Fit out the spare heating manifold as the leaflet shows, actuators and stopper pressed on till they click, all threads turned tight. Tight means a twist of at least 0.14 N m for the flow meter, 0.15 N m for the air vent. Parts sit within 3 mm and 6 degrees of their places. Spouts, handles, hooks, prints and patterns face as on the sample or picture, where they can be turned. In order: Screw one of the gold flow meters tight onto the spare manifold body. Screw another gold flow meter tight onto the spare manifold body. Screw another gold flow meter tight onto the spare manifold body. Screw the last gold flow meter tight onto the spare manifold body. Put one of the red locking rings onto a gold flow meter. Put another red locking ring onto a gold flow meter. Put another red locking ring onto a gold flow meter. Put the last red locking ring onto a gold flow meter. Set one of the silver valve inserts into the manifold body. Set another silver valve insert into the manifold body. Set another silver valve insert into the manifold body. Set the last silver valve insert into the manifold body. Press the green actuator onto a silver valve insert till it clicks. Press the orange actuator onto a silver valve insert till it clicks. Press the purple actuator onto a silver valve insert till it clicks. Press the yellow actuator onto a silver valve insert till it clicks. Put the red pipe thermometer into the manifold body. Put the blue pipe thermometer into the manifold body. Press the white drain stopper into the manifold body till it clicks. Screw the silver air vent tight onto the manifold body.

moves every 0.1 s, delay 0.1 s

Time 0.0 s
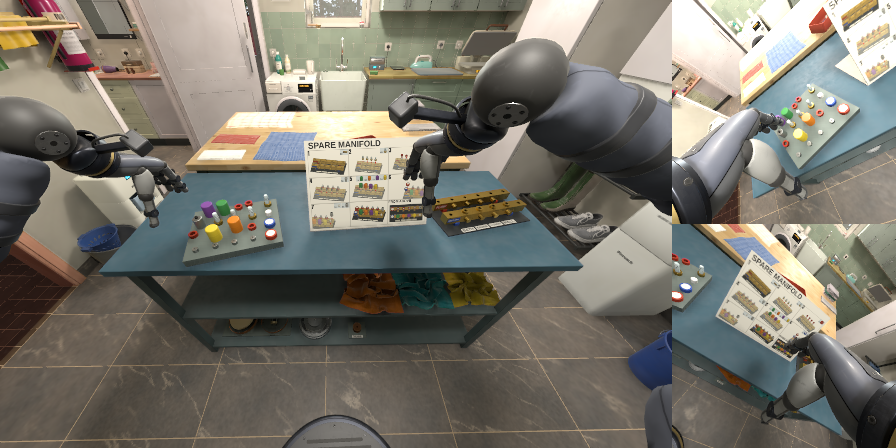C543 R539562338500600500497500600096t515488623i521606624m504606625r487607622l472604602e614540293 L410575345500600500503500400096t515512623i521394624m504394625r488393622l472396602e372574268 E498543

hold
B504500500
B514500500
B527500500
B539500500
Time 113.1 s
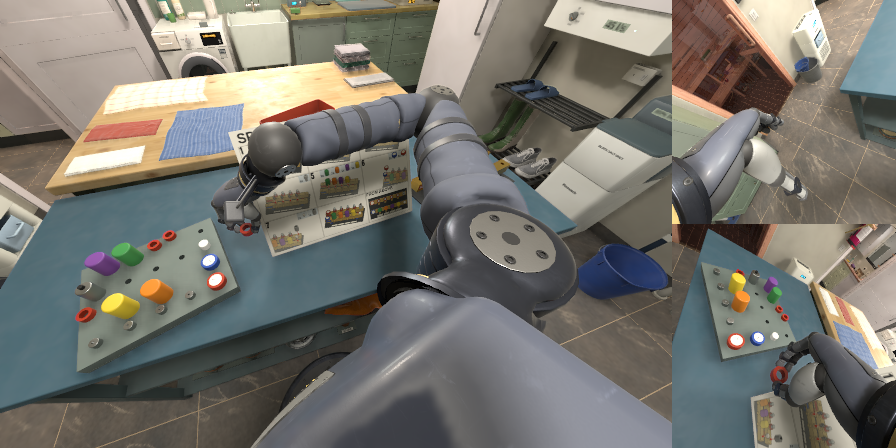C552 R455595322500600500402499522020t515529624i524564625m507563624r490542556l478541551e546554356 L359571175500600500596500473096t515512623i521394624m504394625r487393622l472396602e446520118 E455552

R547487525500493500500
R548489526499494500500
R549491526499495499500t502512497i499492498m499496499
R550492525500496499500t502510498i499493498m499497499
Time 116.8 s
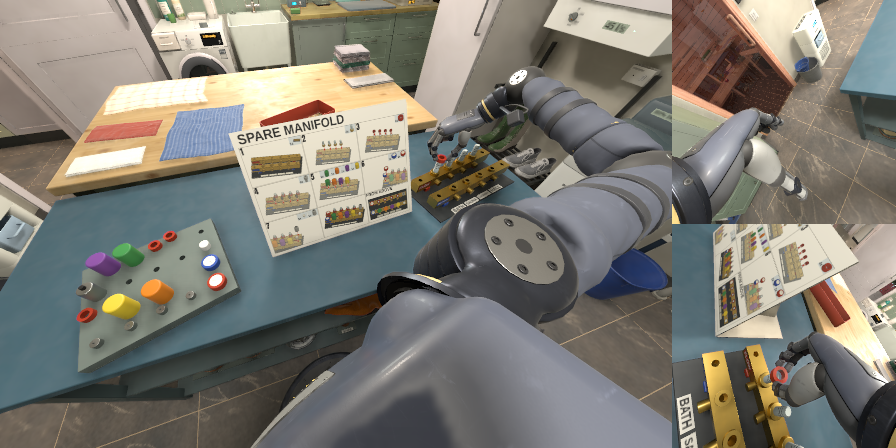C552 R579602390500600500404500528020t514528624i524563625m506563625r490543556l478541551e611556309 L359571175500600500596500473096t515512623i521394624m504394625r487393622l472396602e446520118 E455552

R500504500t502511498i499492498m500497499
R500506500t502517495i498489497m500494498
R500507500t502518495i498489496m500493498
R500508500t503519495i498488496
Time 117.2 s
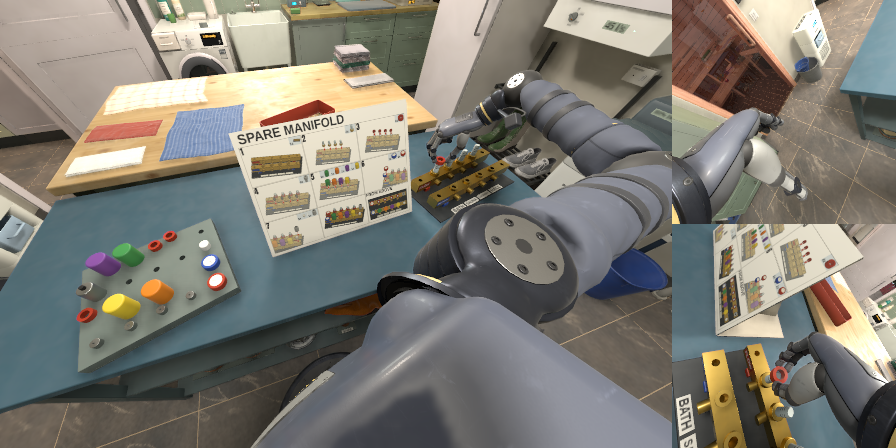C552 R579603391500600500404500528020t515528624i524563625m506563625r490543556l478541551e611556309 L359571175500600500596500473096t515512623i521394624m504394625r487393622l472396602e446520118 E455552

R500508500t503520494i498487496m499492497
Rt504523493i498486496m499491497
Rt504525491i498485495m500490496
Rt504527490i498484494m500490496
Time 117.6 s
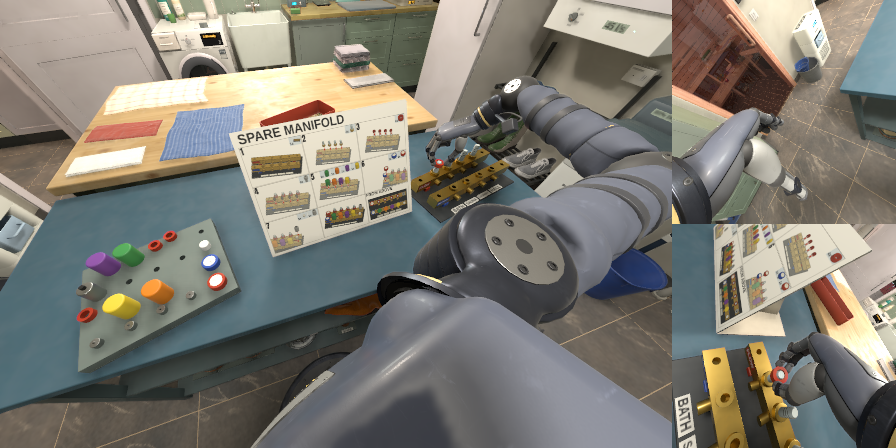C552 R579606391500600500404500528019t514529624i524563626m506562625r490543556l478541551e611556309 L359571175500600500596500473096t515512623i521394624m504394625r487393622l472396602e446520118 E455552

hold
R500502499500501500500t505528489i497483493m499489495
R500506499500505500500t505526491i496484494m499490496
R500510500500510500500t505528489m500489495
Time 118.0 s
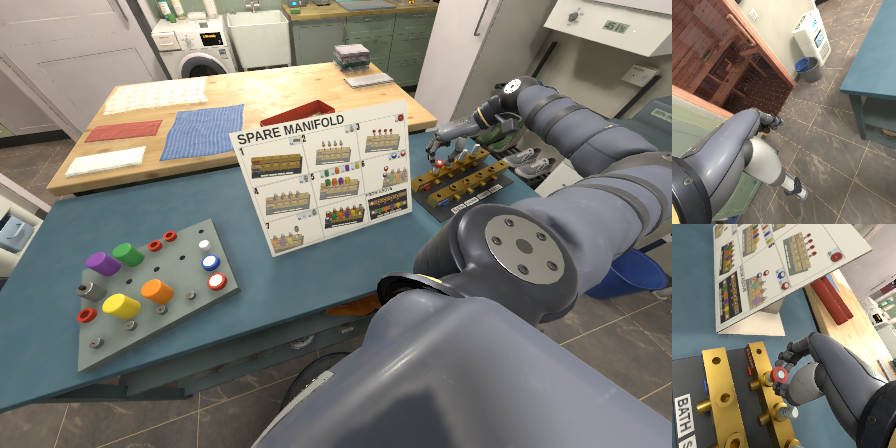C552 R579606391500600500404500528018t514529624i525562625m506562625r490543556l478541551e611556309 L359571175500600500596500473096t515512623i521394624m504394625r488393622l472396602e446520118 E455552

R501512500499512500500t506530488i497483493m500488495
R501513499500512500500
R500514499500511500500i497482493
R500513499500511500500
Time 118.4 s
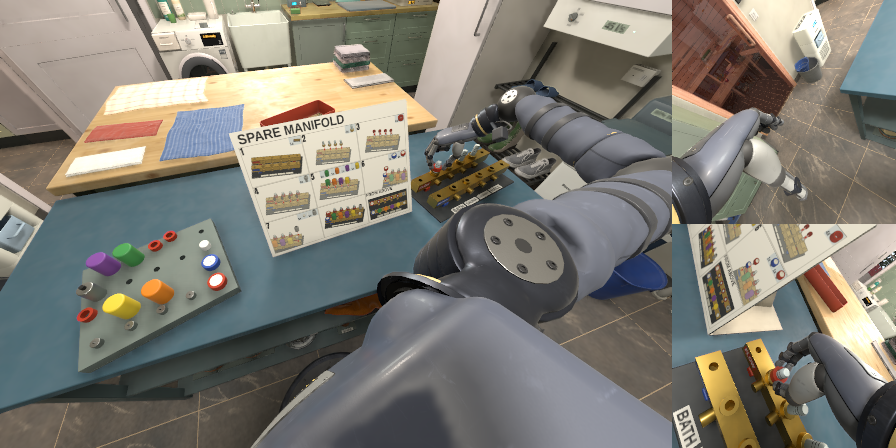C552 R579610391500600500409500541018t514529624i524563625m506562625r490543556l478541551e613556306 L359571175500600500596500473096t515512623i521394624m504394625r488393622l472396602e446520119 E455552

R500509499500512500500
R501509500499511500500
R501509500499507500500
Rt511530489
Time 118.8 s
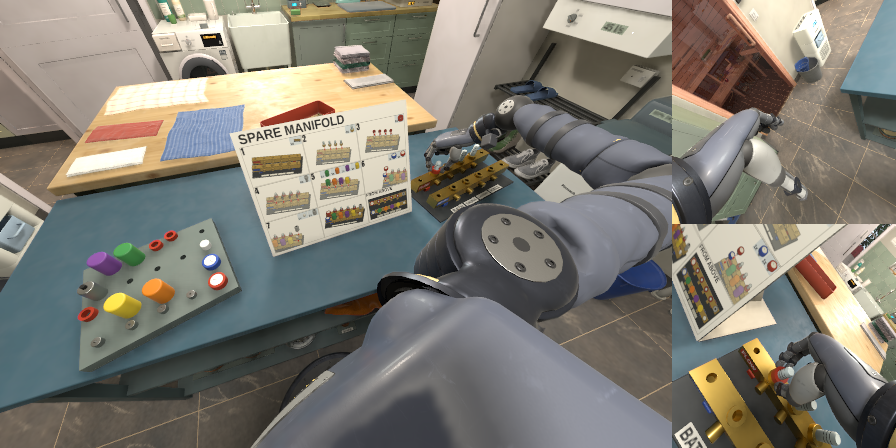C552 R579612391499600501418499557018t511529624i524562625m506562625r490543556l478541551e614556303 L359572175500600500596500473096t515512623i521394624m504394625r487393622l472396602e446520119 E455552

hold
hold
R501505500t509523493i498488496m499490496
R501501500t503508498i499496499m500497499
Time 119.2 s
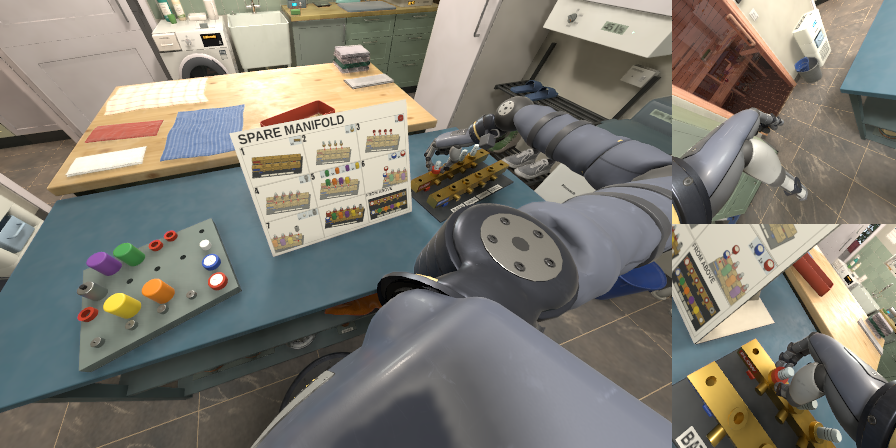C552 R579612391499600501419499559018t511529624i524561625m506562625r490543556l478541551e614555302 L359572175500600500596500473096t515512623i521394624m504394625r487393622l472396602e446520119 E455552

R501500500t499499500i500501500m500501500
R501497500t499498500i500502500m500502500
R501492500t500497500i500503500m500503500
R500485500t500496500i500503500m500503500
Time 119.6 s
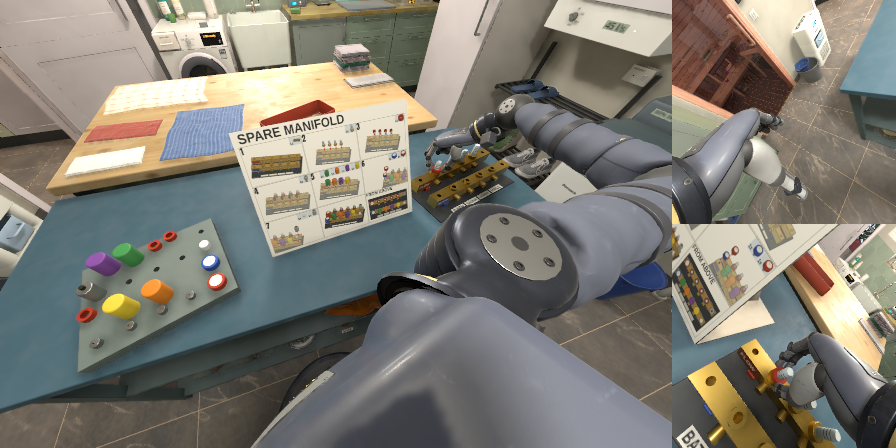C552 R579612390500600500419500559021t511527624i524563625m506564625r490543556l478541551e614555301 L359571175500600500596500473096t515512623i521394624m504394625r488393622l472396602e446520118 E455552

R498475496500499500500t502492500i500509500m500508500r500498504l500500503
R495467490500498500500t503494500r500499503l500499503
R489463479500496500500t503497500m500505500r500498507l501498506
R482463469500493500500t502500500
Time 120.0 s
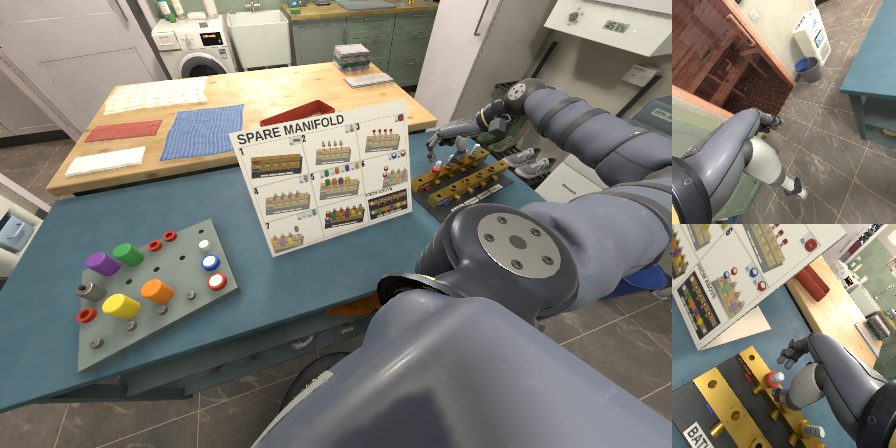C552 R578601388500600500419500558037t512520624i524572625m506572625r490541559l478541553e615553299 L359571175500600500596500473096t515512623i521394624m504394625r488393622l472396602e446520118 E455552

R476467463500490500500t502500500r500500504l500500503
R471472461499488500500r500500502l500500502
R465478464499485500500r500500502e501501494
R459484468499483500500e499503502
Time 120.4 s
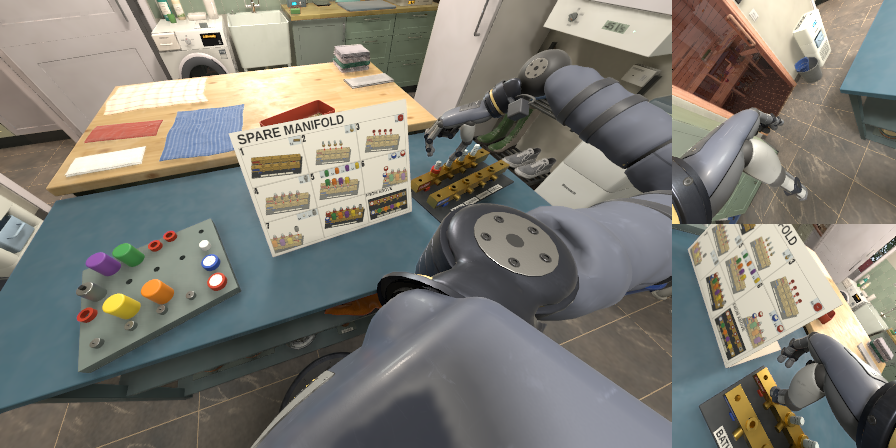C552 R568587374500600501412500547039t515520624i524574625m506573625r490541564l478540558e617550292 L359571175500600500596500473096t515512623i521394624m504394625r488393622l472396602e446520119 E455552

R453489474499482500500l500500501
R449492478499483500500
R446495481500484501500
R446497482500486501500
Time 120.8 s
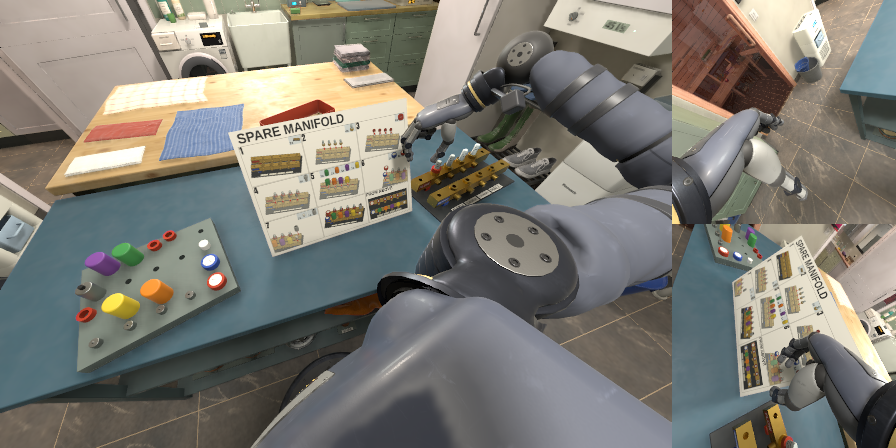C552 R552581363501600500403501526039t515520624i524574625m506573625r490540566l478539559e616550296 L359571175500600500596500473096t515512623i521394624m504394625r488393622l472396602e446520119 E455552

R447497483499488501500
R447497484499490501500
R446497484500492500500
R446497483500493500500
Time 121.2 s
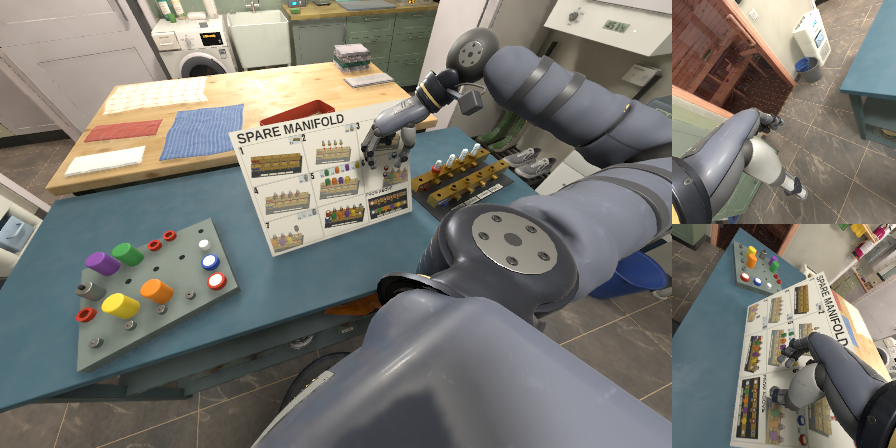C552 R528580355500600500400500506039t515520624i524574625m506573625r490540566l478539560e611549310 L359571175500600500596500473096t515512623i521394624m504394625r488393622l472396602e446520119 E455552

R447497482500495501500
R448498481500497501500
R448498480
R447498480500501501500
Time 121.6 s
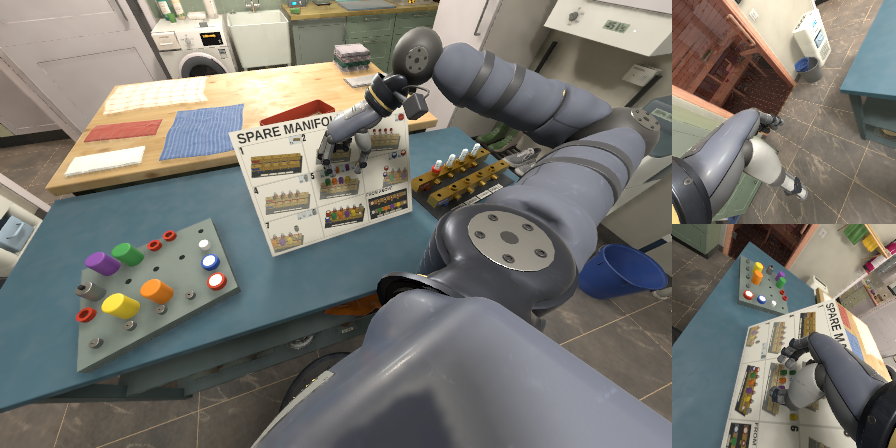C552 R502578346501600500400501496039t515520624i524574625m506573625r490540566l478539560e600549327 L359571175500600500596500473096t515512623i521394624m504394625r488393622l472396602e446520118 E455552

R448499480500503500500
R448499480500505500500e451501536 Le500500500
R448499479500508501500
R448500480500511501500
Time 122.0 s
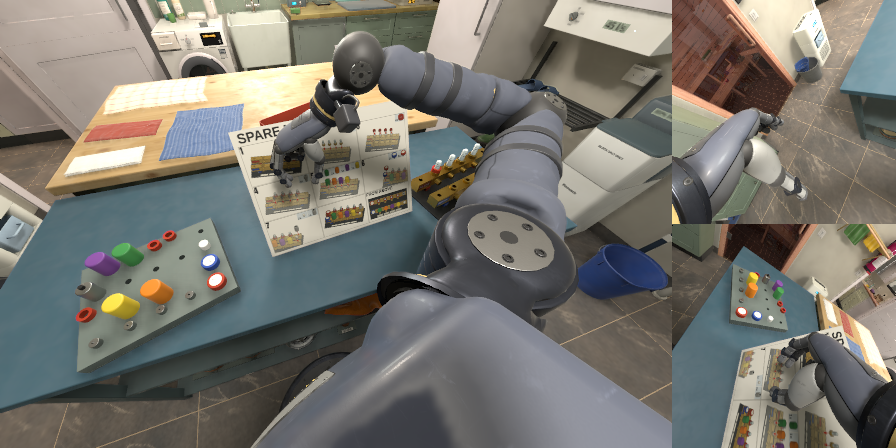C552 R482578338501600500400501499039t515520624i524574625m506573625r490540566l478539560e580550344 L359571175500600500596500473096t515512623i521394624m504394625r487393622l472396602e446520118 E455552

R452502482500515500500
R454504486500518500500
R454507490500518501500
R451511494500517501500e442498508
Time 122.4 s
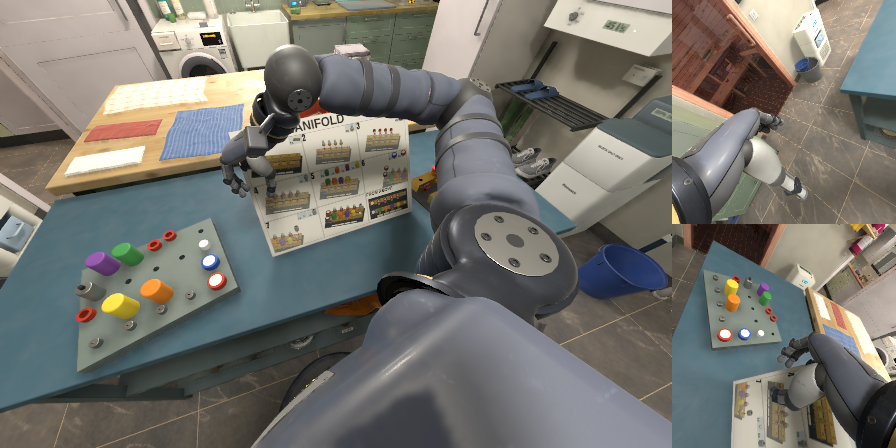C552 R461578330501600500401501517039t515520624i524574625m506573625r490540566l478539560e554549355 L359571175500600500596500473096t515512623i521394624m504394625r488393622l472396602e446520118 E455552

R449515498500514500500
R448517502500511500500
R447518504500509501500
R448519505501508501500
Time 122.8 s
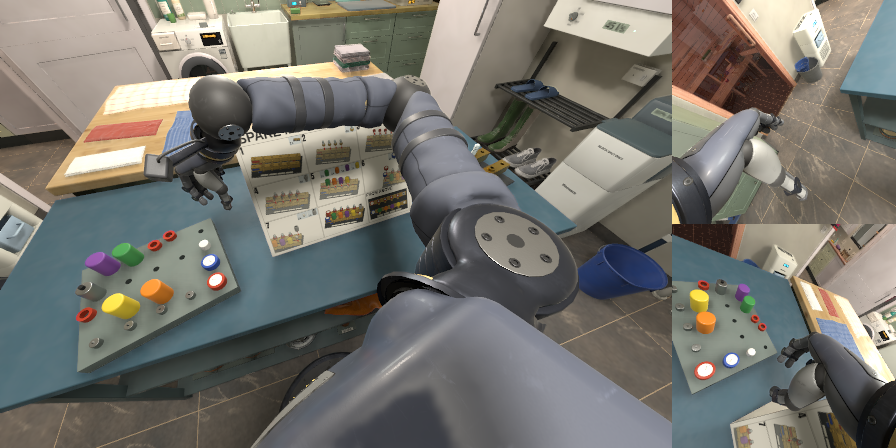C552 R436584328501600500409501541039t515520624i524574625m506573625r490540566l478539560e529550357 L359571175500600500596500473096t515512623i521394624m504394625r487393622l472396602e446520119 E455552

R449520505501507500500
R449521506500507500500e454506486
R451521506500507501500
R454520506500506501500
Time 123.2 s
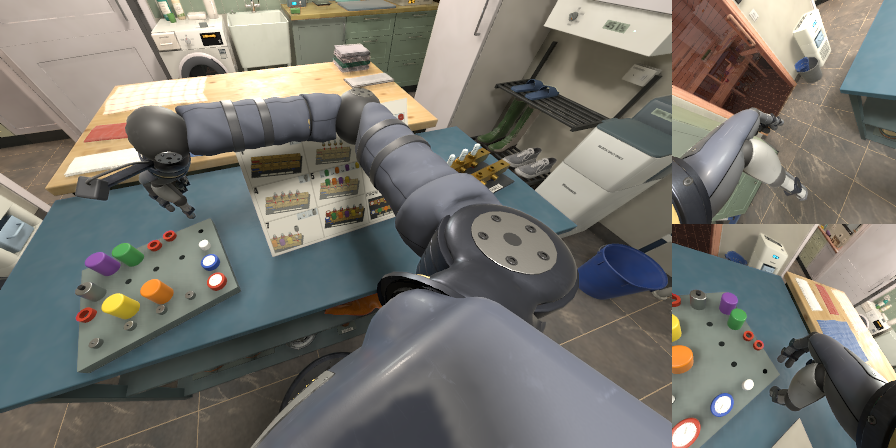C552 R413593330501600500414501551039t515520624i524574625m506573625r490540566l478539560e508553352 L359571175500600500596500473096t515512623i521394624m504394625r487393622l472396602e446520118 E455552

R461519505500505500500
R468517505500504501500
R476517505500504501500
R483516504
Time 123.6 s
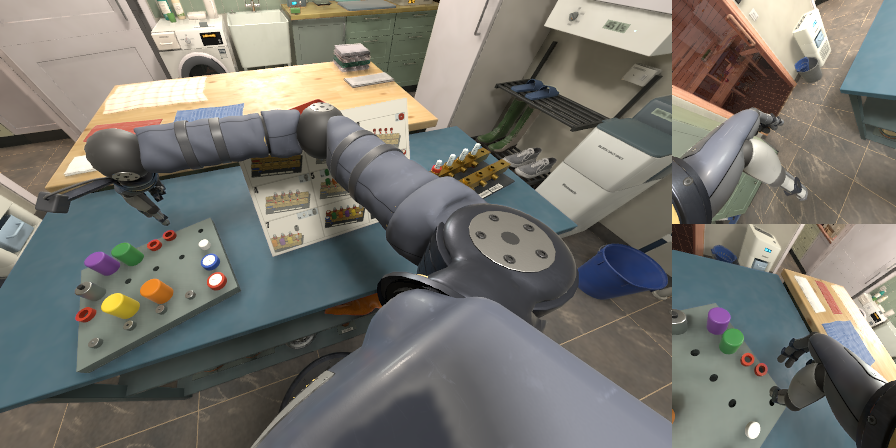C552 R396601332501600500418501557039t515520624i524574625m506573625r490540566l478539560e493557344 L359570175500600500596500473096t515512623i521394624m504394625r488393622l472396602e446520119 E455552

R491513502
R498510501
R501505501
hold
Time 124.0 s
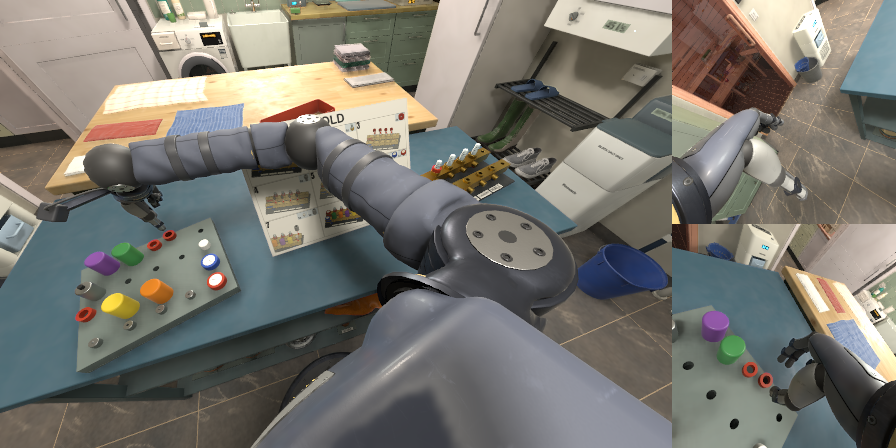C552 R391606333500600500419500559039t515520624i524574625m506573625r490540566l478539560e489560341 L359571175500600500596500473096t515512623i521394624m504394625r487393622l472396602e446520119 E455552

hold
R500500500
R500501500
R500505500
R500510500
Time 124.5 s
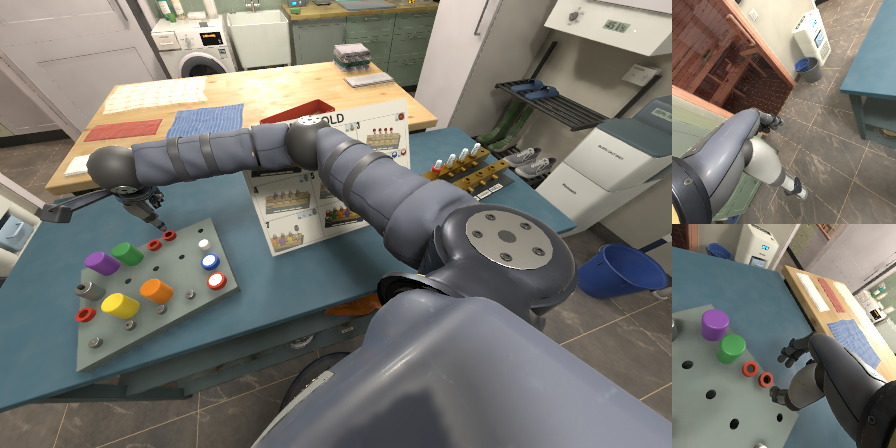C552 R391607333500600500419500559039t515520624i524574625m506573625r490540566l478539560e489560341 L359570175500600500596500473096t515512623i521394624m504394625r488393622l472396602e446520119 E455552

R500516501e500505499
R500521501e501508499
R500520501e501508499
R500517500t500504500i500496500m500496500
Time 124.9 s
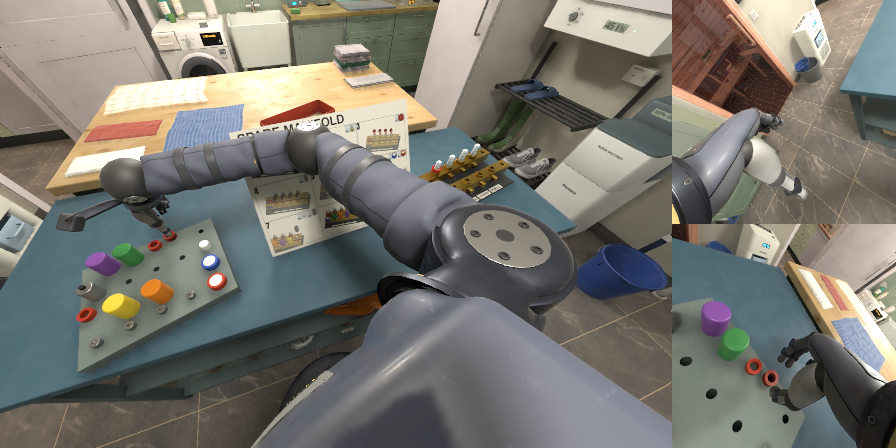C552 R391614333500600500419500559039t515520624i524574625m506573625r490540566l478539560e489563341 L359571175500600500596500473096t515512623i521394624m504394625r487393622l472396602e446520119 E455552

R500511500t500508500i500492500m500493500
R500508500t500505500i499498500m500498500l501500499
R500505500t500501500i500498500m500498500l501500500
Rt500503500i500495500m500495500
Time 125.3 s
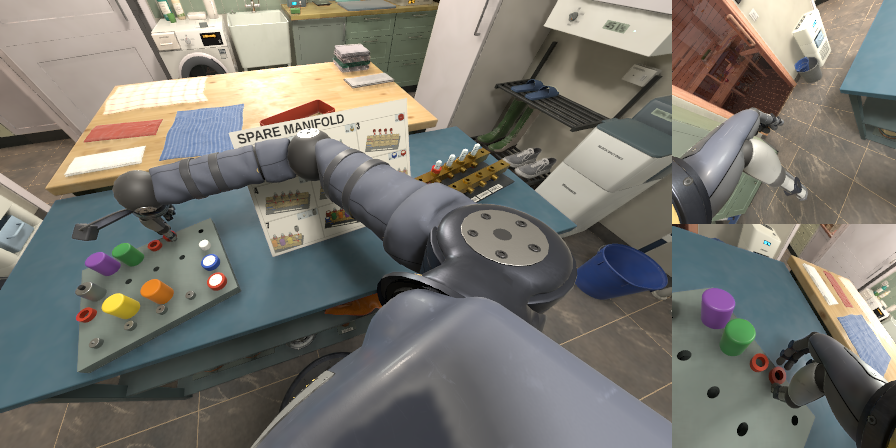C552 R391619333500600500419500559028t515526624i524568625m506568625r490540566l479539559e489566340 L359571175500600500596500473096t515512623i521394624m504394625r487393622l472396602e446520119 E455552

Ri500495500m500495500
Ri500496500m500496500
Rt500503499
Rt501511497i499494498m500496498r500500498l500500498
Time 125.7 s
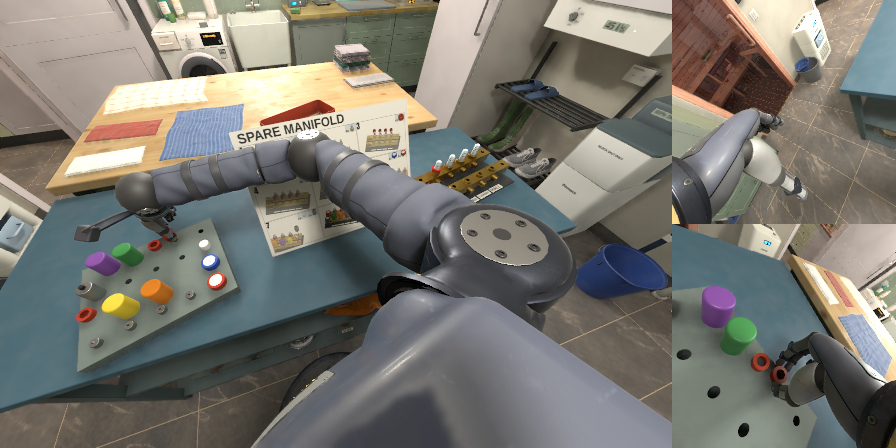C552 R391620333500600500419500559023t515527624i524565626m506564625r490540566l479539559e489566340 L359571175500600500596500473096t515512623i521394624m504394625r488393622l472396602e446520119 E455552

R500499500t502518495i498491497m500492497r500500497
R501494500t502518495i498490497m500492497r500500497l500500497
R503487500t502519495i498489497m500492497r500500497
R511480498500499500500r500500497l501501498
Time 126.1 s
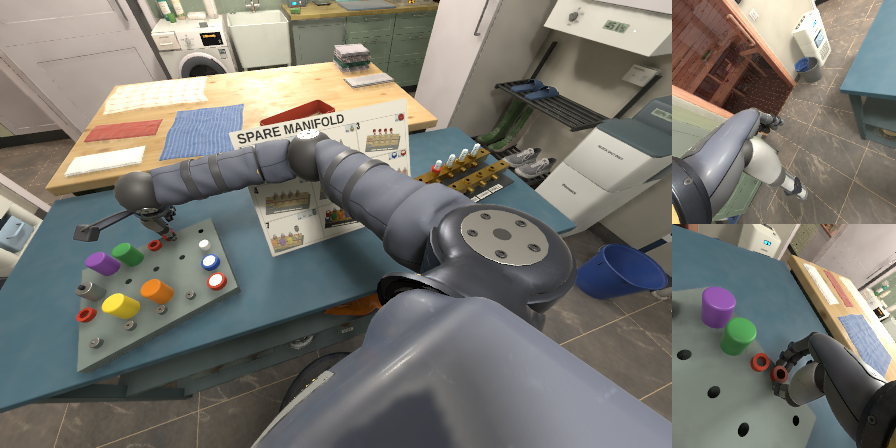C552 R391620333500600500419500559020t515529624i524564625m506563625r490540564l479539558e489566340 L359571175500600500596500473096t515512623i521394624m504394625r487393622l472396602e446520118 E455552

R522475496500498500500t501511497i499492498m500495498r500500497l501501498
R534473493500497500500t501509497i500494498m500496498r500500497l500501498
R542472492500496500500t501508498m500496499l500500498e533484520
R546472491500495500500t502509498r500501497l500500498
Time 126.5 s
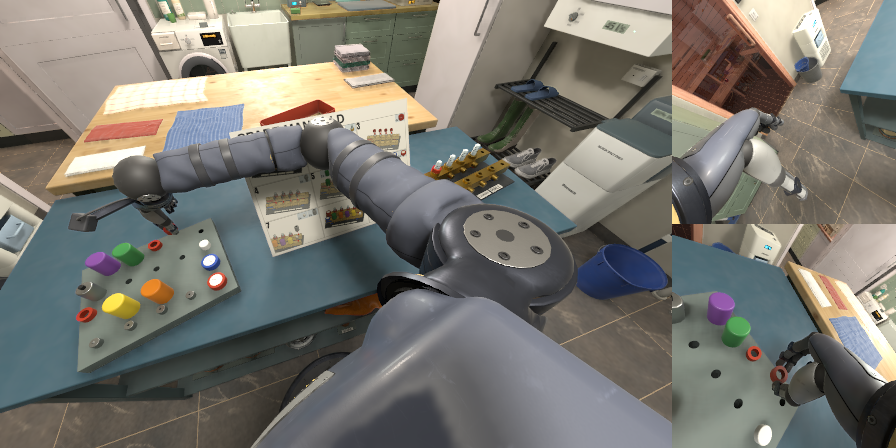C552 R400609331500600500418500557020t515529624i524564625m507563625r490540560l479541554e497562346 L359571175500600500596500473096t515512623i521394624m504394625r488393622l472396602e446520119 E455552

R548473491500495499500t502512497i499493498l500501498
R548474491499495499500t502513497m499495498
R549475493499495499500r499501499l500501499
R550476494500495499500t502512497
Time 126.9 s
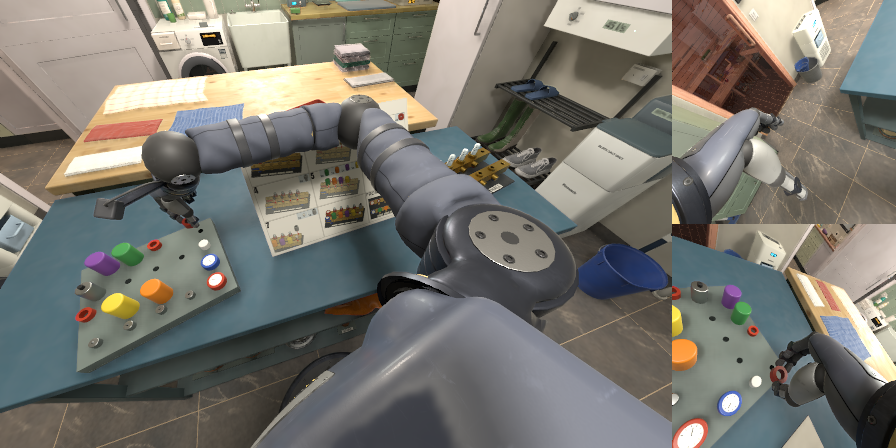C552 R417599328499600501414499552020t515528624i524564625m507563625r490541557l478541552e513555353 L359571175500600500596500473096t515512623i521394624m504394625r487393622l472396602e446520118 E455552

R551477495500494499500t502511497m500496498r500501499l500500499e545487508
R551478498499494499500r500501499e549488504
R551480502499495499500i498494499m500497499e554490502
R552484508500496500500e559494497
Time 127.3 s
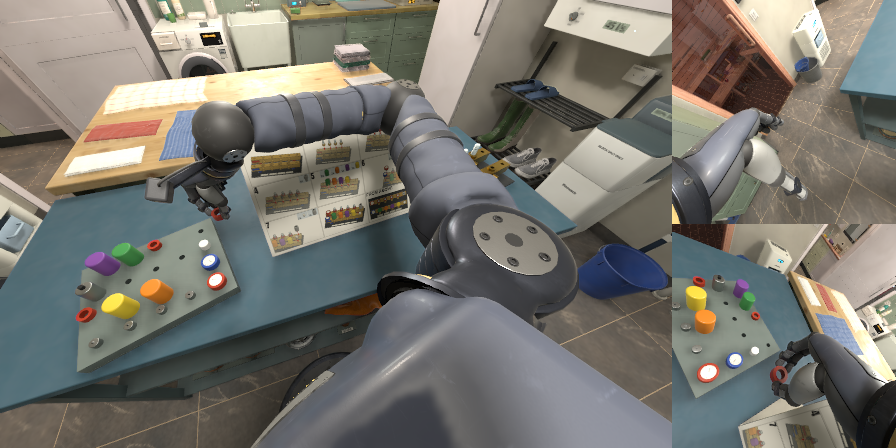C552 R441587326500600500410499544020t515528624i524564625m506562625r490542556l478542551e533551357 L359571175500600500596500473096t515512623i521394624m504394625r487393622l472396602e446520119 E455552

R552487514500496500500e562496491
R551491519499497499500e566498486
R550493522499497499500t501509498i499493498
R549495523
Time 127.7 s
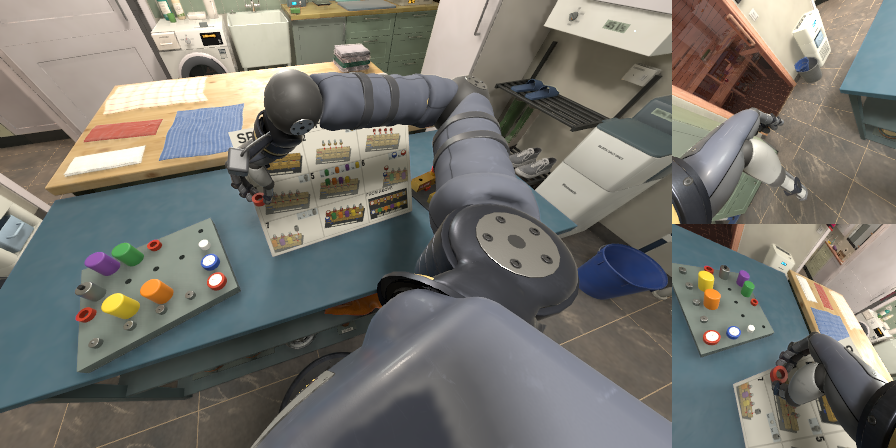C552 R464582331499600500408499539020t515529624i524565626m506563625r490543556l478542551e560549353 L359571175500600500596500473096t515512623i521394624m504394625r487393622l472396602e446520118 E455552

R549496523
R550496523t501509498m500497499
R551498521500501500500i499494498
R551499520
